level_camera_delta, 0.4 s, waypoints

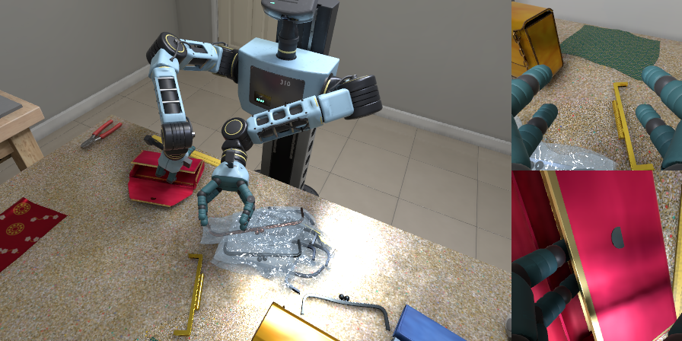R -219 702 740, -23 89 39, 40 -28 87, 95, tips 18 -19 131, 19 92 115, -19 92 115, -19 -19 132. L -38 561 443, -10 31 -95, -99 0 11, 70, tips 19 43 131, 19 -43 131, -19 -43 131, -19 43 131. Camera 738, 4 68 73, 100 -5 0

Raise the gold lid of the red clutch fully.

R497478503494492480501t500500500m500499500r500500500 L500500500500500500499t500500500i500500500m500500500r500500501
